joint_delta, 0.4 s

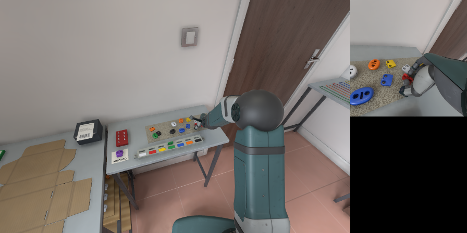R joints -9 34 111 -9 36, 649 126 15, 14 38 -92, 95 -32 1, 9, tips 18 29 107, 18 63 108, 7 43 74. Torso joints 507. Base. Head 7 44. Camera 22 183 683, 71 9 -69, 12 -99 0

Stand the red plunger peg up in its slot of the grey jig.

R504519570311698499t500501499i500500500m499500500
